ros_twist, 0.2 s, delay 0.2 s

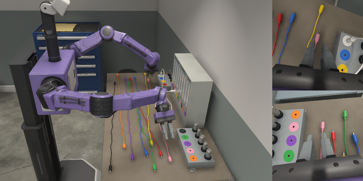R 621 -350 934, 16 -67 -72, -98 -20 -4, 20. L 617 341 933, 1 57 -82, 99 9 7, 20. Base. Camera 382 -1207 1684, 8 87 -50, 100 -8 2

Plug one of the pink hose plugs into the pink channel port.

right_twist: {linear: {x: -0.004, y: -0.026, z: -0.037}, angular: {x: -0.04, y: 0.05, z: -0.20}}
right_gripper: {position: 0.020}
left_twist: {linear: {x: 0.001, y: 0.020, z: -0.037}, angular: {x: 0.22, y: 0.10, z: -0.09}}
left_gripper: {position: 0.020}
cmd_vel: {linear: {x: 0.000, y: 0.000}, angular: {z: 0.00}}
